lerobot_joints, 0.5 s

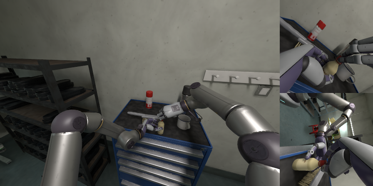R joints -15 36 59 36 74 -124, 567 -30 1089, 46 42 -79, -53 84 14, 5, tips 15 34 136, 23 63 138, 6 47 128, -11 28 71. L joints -4 34 116 143 44 -96, 571 -20 1022, 29 -94 -21, -96 -29 -1, 35, tips 17 -25 136, 25 -76 138, 5 -76 138, -14 -74 134. Camera 61 18 1480, 90 17 -40, 19 -98 0
{"right_j1.pos": -15.5, "right_j2.pos": 35.8, "right_j3.pos": 58.7, "right_j4.pos": 36.0, "right_j5.pos": 74.4, "right_j6.pos": -124.4, "right_grip.pos": 5, "right_thumb_x.pos": 14.5, "right_thumb_y.pos": 33.5, "right_thumb_z.pos": 136.4, "right_index_x.pos": 23.4, "right_index_y.pos": 62.6, "right_index_z.pos": 137.5, "right_middle_x.pos": 5.5, "right_middle_y.pos": 47.4, "right_middle_z.pos": 128.4, "right_ring_x.pos": -11.0, "right_ring_y.pos": 27.5, "right_ring_z.pos": 70.6, "left_j1.pos": -4.5, "left_j2.pos": 34.1, "left_j3.pos": 115.7, "left_j4.pos": 143.0, "left_j5.pos": 43.9, "left_j6.pos": -96.2, "left_grip.pos": 33, "left_thumb_x.pos": 17.1, "left_thumb_y.pos": -24.9, "left_thumb_z.pos": 136.4, "left_index_x.pos": 24.7, "left_index_y.pos": -76.4, "left_index_z.pos": 138.0, "left_middle_x.pos": 5.5, "left_middle_y.pos": -75.7, "left_middle_z.pos": 137.9, "left_ring_x.pos": -13.8, "left_ring_y.pos": -73.6, "left_ring_z.pos": 133.5}

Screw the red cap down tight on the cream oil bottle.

{"right_j1.pos": -14.9, "right_j2.pos": 36.5, "right_j3.pos": 60.5, "right_j4.pos": 36.4, "right_j5.pos": 72.8, "right_j6.pos": -126.3, "right_grip.pos": 0, "right_thumb_x.pos": 20.0, "right_thumb_y.pos": 64.0, "right_thumb_z.pos": 124.4, "right_index_x.pos": 20.5, "right_index_y.pos": 33.1, "right_index_z.pos": 121.7, "right_middle_x.pos": 5.5, "right_middle_y.pos": 54.3, "right_middle_z.pos": 133.8, "right_ring_x.pos": -10.9, "right_ring_y.pos": 27.7, "right_ring_z.pos": 70.8, "left_j1.pos": -4.4, "left_j2.pos": 34.3, "left_j3.pos": 115.7, "left_j4.pos": 142.9, "left_j5.pos": 43.7, "left_j6.pos": -96.2, "left_grip.pos": 19, "left_thumb_x.pos": 17.5, "left_thumb_y.pos": -56.7, "left_thumb_z.pos": 125.5, "left_index_x.pos": 23.7, "left_index_y.pos": -57.7, "left_index_z.pos": 132.6, "left_middle_x.pos": 5.5, "left_middle_y.pos": -66.3, "left_middle_z.pos": 134.7, "left_ring_x.pos": -13.8, "left_ring_y.pos": -69.2, "left_ring_z.pos": 132.3}
